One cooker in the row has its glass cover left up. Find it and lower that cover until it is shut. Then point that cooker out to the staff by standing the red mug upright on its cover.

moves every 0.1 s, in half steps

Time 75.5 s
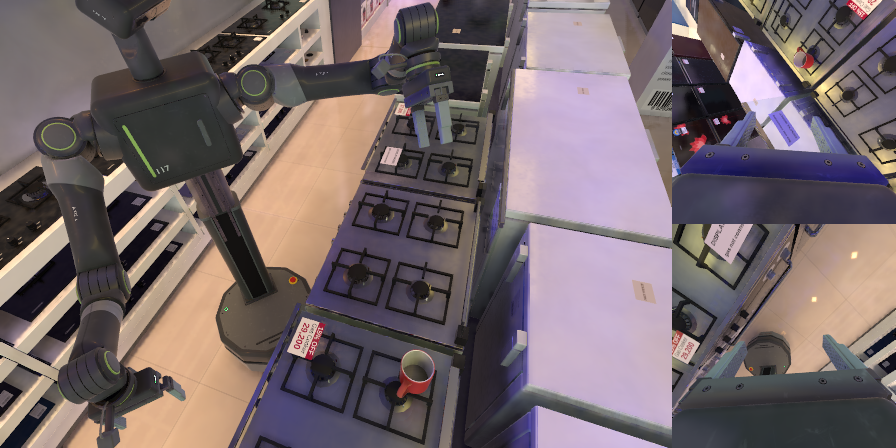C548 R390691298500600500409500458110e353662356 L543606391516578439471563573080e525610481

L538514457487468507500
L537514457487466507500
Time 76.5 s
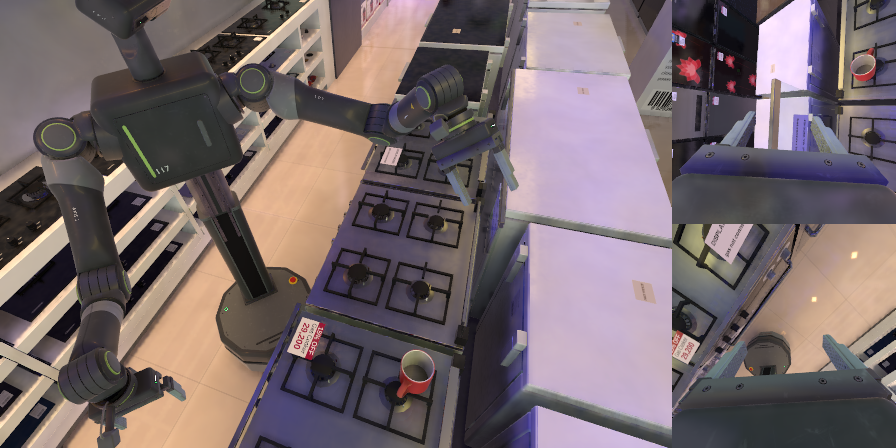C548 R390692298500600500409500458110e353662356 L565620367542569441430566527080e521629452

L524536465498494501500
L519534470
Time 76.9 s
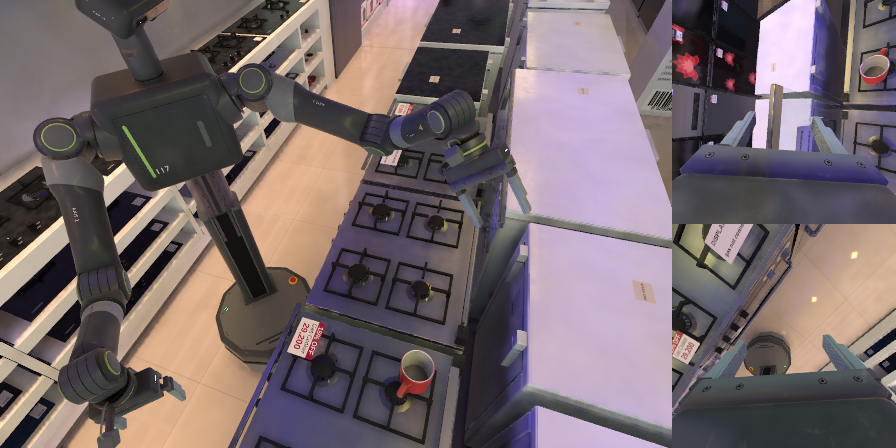C548 R390692298500600500409500458110e353662357 L570627360542569441429566526080e518632445

L499506496
hold
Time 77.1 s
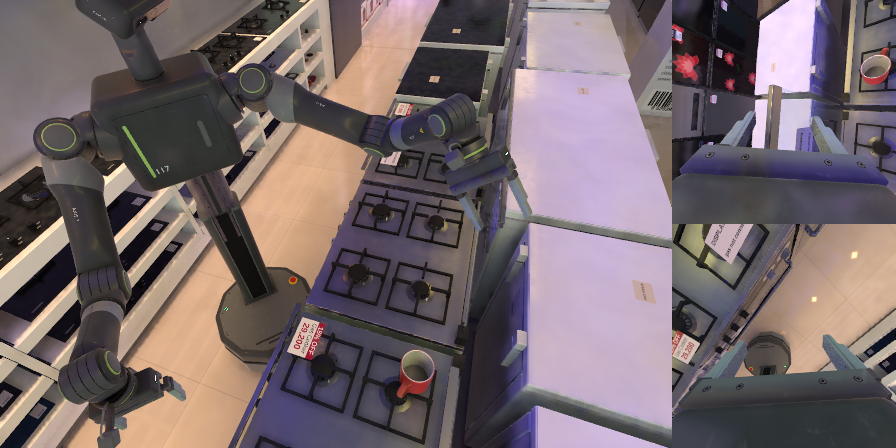C548 R390691298500600500409500458110e353662357 L570628360542569441430566526080e518633444

hold
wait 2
L495496503
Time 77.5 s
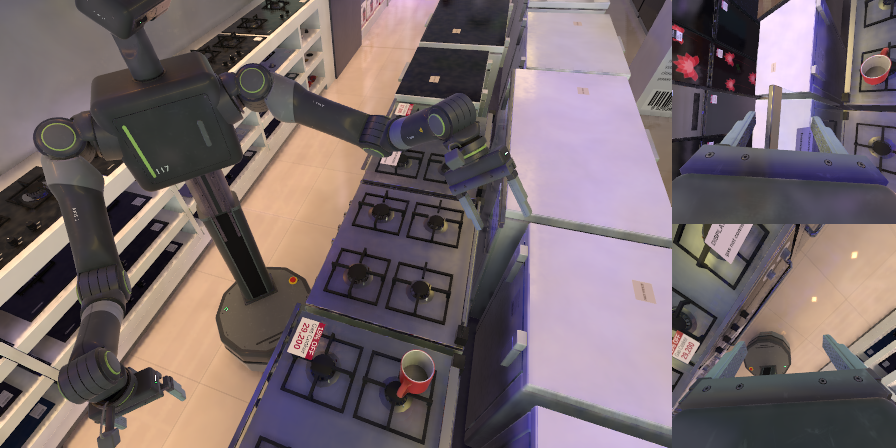C548 R390692298500600500409500458110e353662357 L570628360542569441430566526080e518633444

L493494504
hold
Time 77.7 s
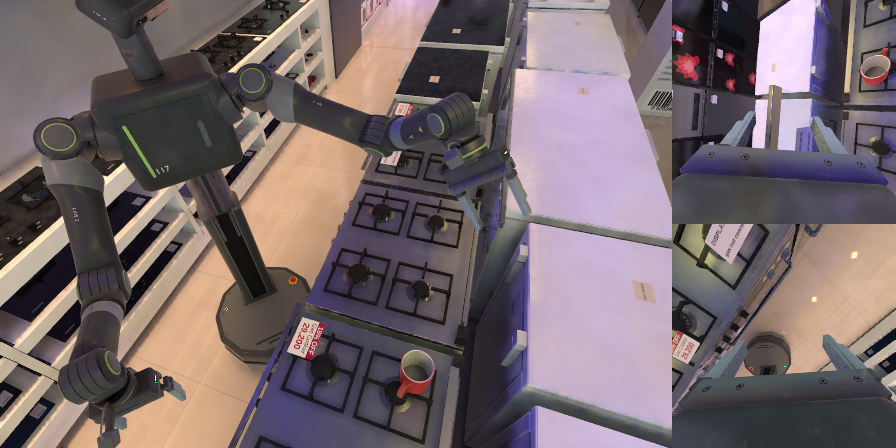C548 R390692298500600500409500458110e353662357 L570627360542569441430566526080e518633445

hold
hold
L476498510500498500470
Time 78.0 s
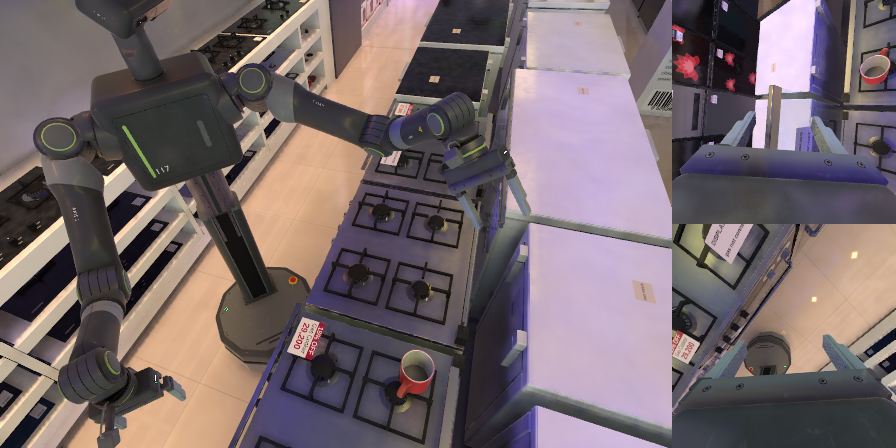C548 R390691298500600500409500458110e353662357 L570627360542569441430566526080e518633445

L452500521502498499465
L428504531504498499500
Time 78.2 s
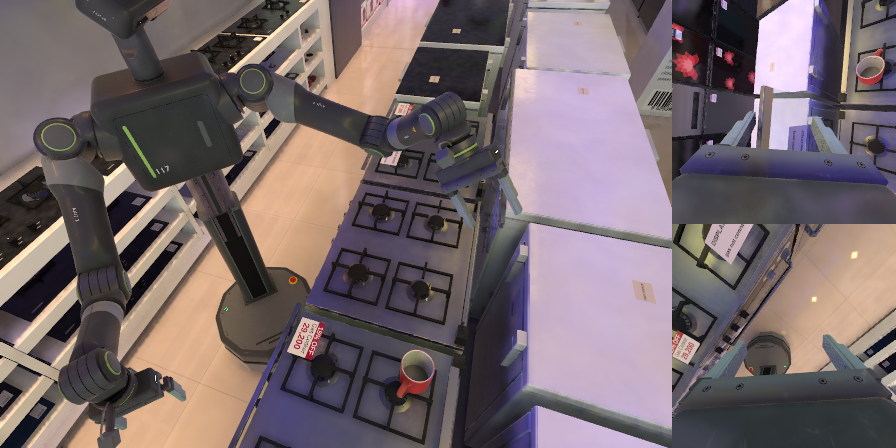C548 R390692298500600500409500458110e353662357 L565628362543569442430566526080e518635447

L408508536504496499463
L397522541
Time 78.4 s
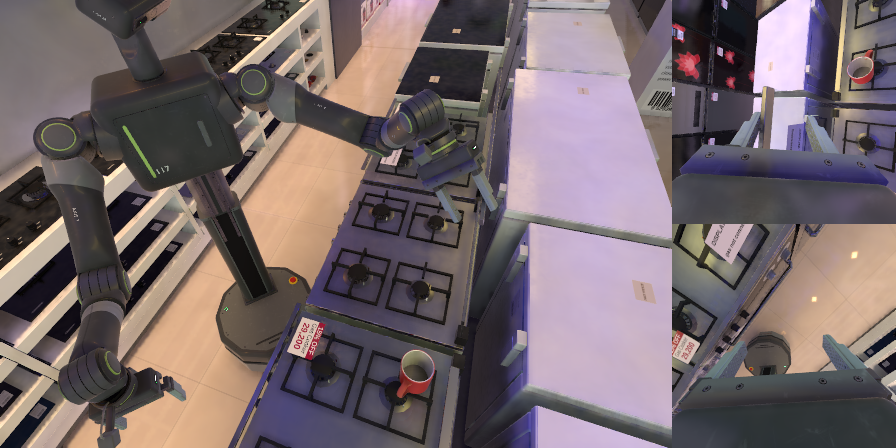C548 R390691298500600500409500458110e353662357 L555627365545568443430567525057e518638450

L398536539
L406548535
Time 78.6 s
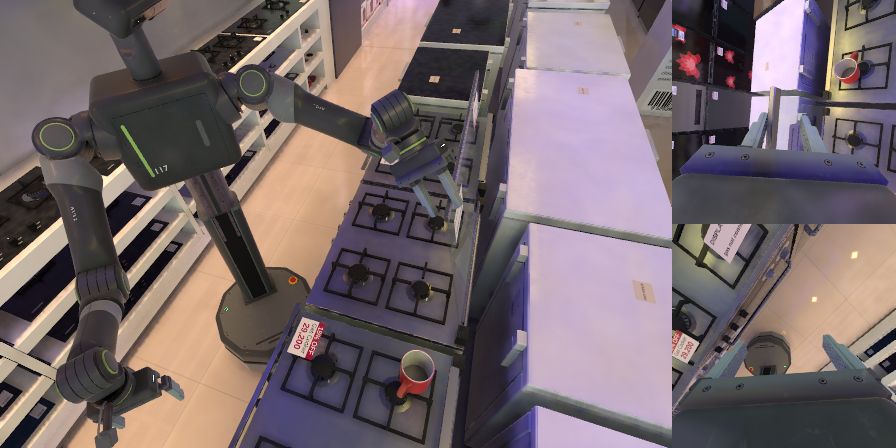C548 R389691298500600500409500458110e353662357 L543629370546568443431568525045e517642454

L410554534
L411560531502502506500
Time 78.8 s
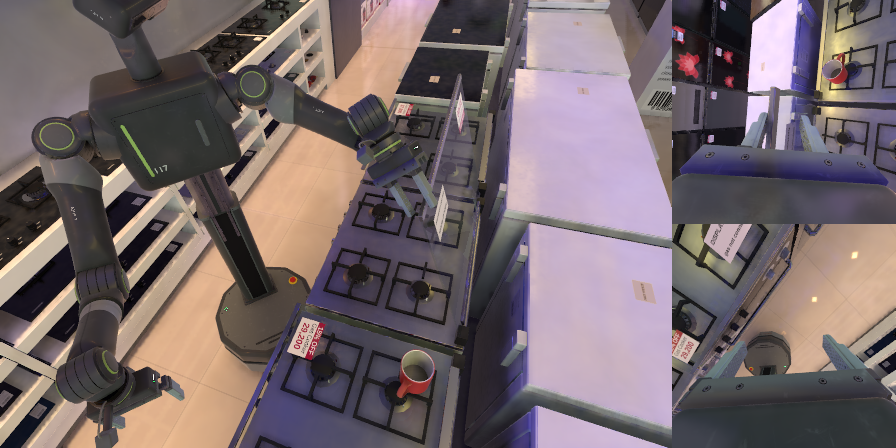C548 R389691298500600500409500458110e353662356 L532632374547567443431568525046e515647456

L413566531500504506500
L415574530500504508500
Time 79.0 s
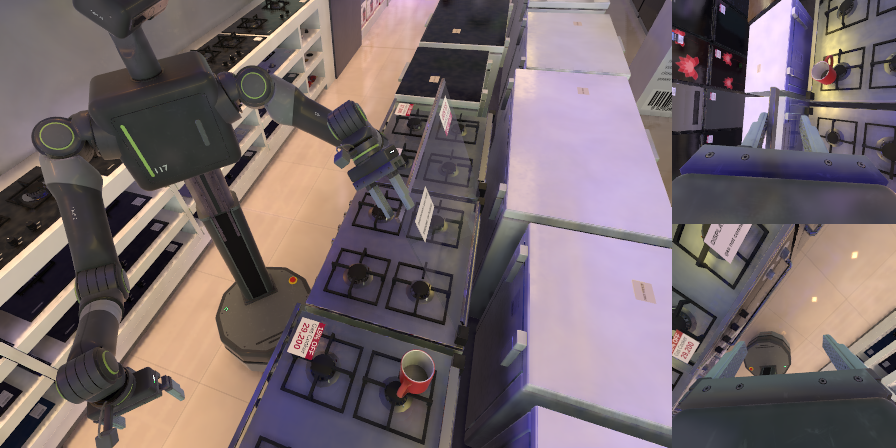C548 R389691298500600500409500458110e353662356 L522637378546566441432569524046e512653458

L418580527501504510500
L424586526500504515500
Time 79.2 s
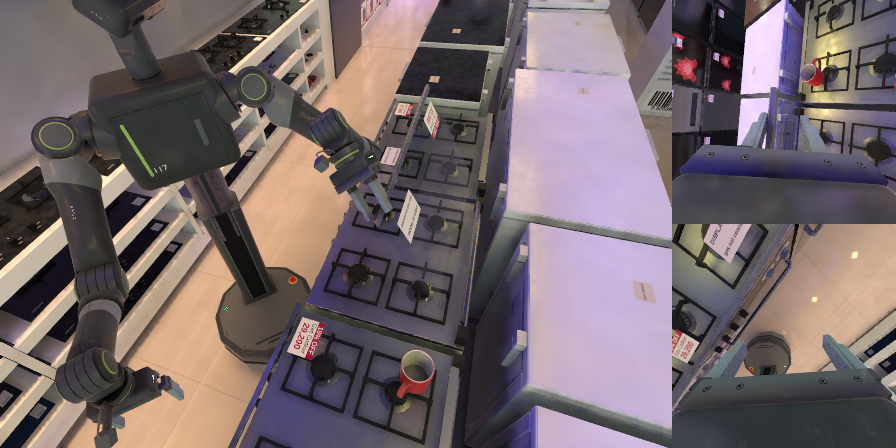C548 R389691298500600500409500458110e353661356 L511643381545566440432569524045e506662459

L429594522501506518500
L435602521504506524500
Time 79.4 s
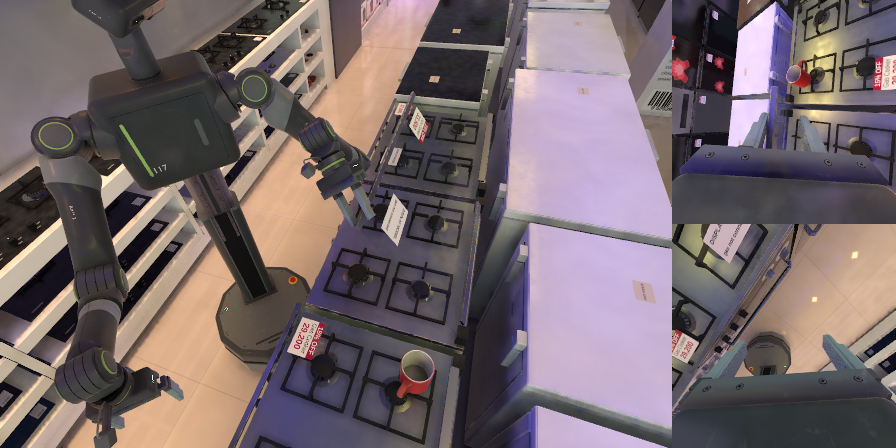C548 R389692298500600500409500458110e353661356 L503652384541568439429566525044e498672461

L428588525502506524500
L421582529503506526500
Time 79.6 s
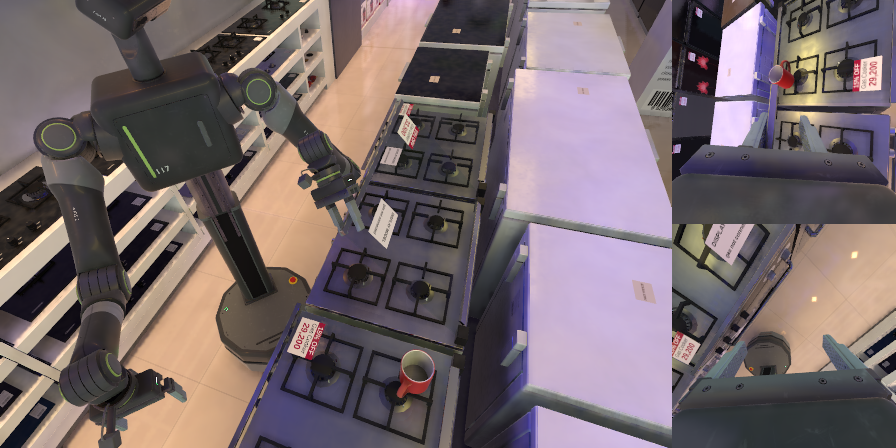C548 R391692297500600500409500458110e353661356 L496663386533572439424559527044e488680464

L418580527501506529500
R493498504 L424580526491510523500
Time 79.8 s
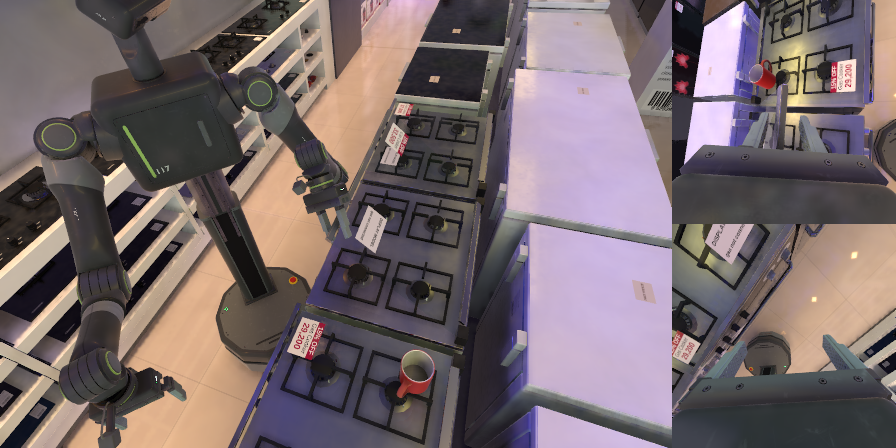C548 R390691298500600500409500458110e353662356 L488672389524575439419550529044e479686470

L433578530481514515500
L445572543474516503500
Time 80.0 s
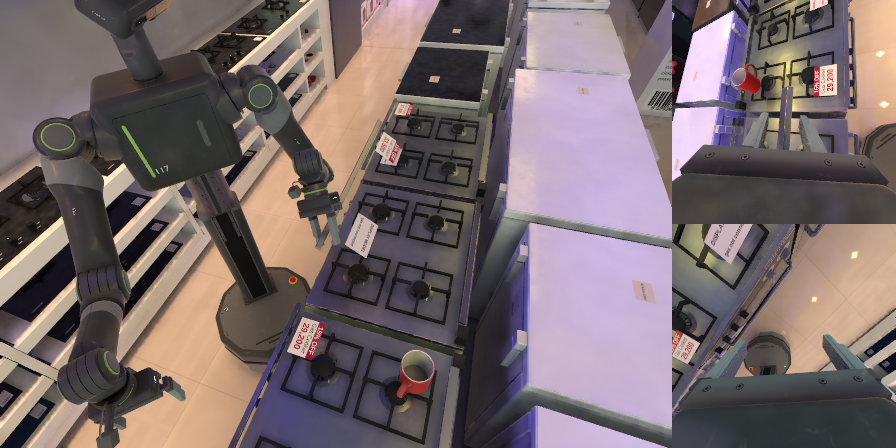C548 R389692298500600500409500458110e353662356 L480681392516572432417547530043e466691482

L457566559471514491491
L471566572477510481500
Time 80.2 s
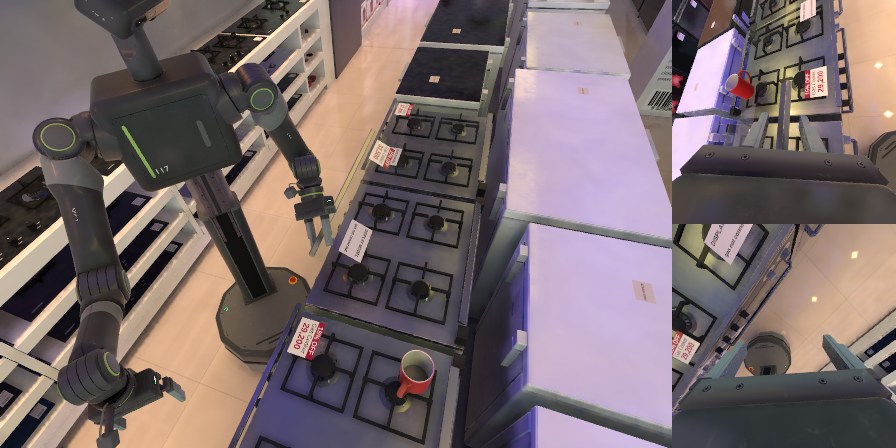C548 R390692298500600500409500458110e353662356 L475689397514563424420553529043e452691501

R497498505 L483566577480506472500
L495562576487500466500
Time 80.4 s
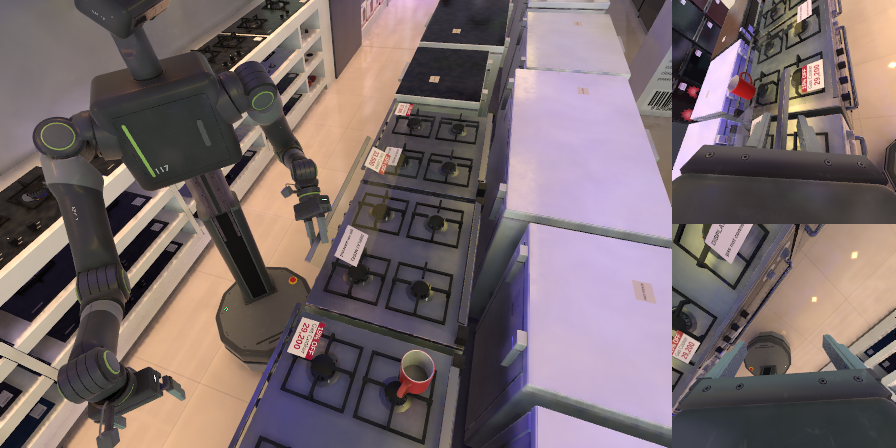C548 R389691298500600500409500458110e353662356 L473696406518556419427563527034e437687516

R498500501 L505560573491496465500
L508556564493492465500
